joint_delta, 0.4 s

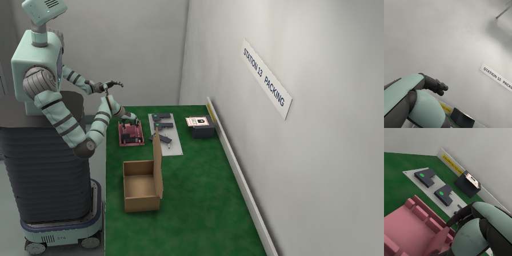R joints 32 31 -54 120 37 -102 101, 412 -61 54, 6 11 -99, 100 3 7, 35, tips 12 6 104, 12 72 105, 6 36 61. L joints -18 45 -22 101 5 53 70, 333 246 96, 41 -91 4, -82 -38 -42, 81, tips 13 10 103, 18 -89 104, 3 -89 105. Torso joints 283. Base. Camera 336 -1483 1123, 22 77 -59, 97 -20 11

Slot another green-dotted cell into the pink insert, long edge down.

R518492551538576406533501t500500500i500500500m500500500 L499500501502501499500500
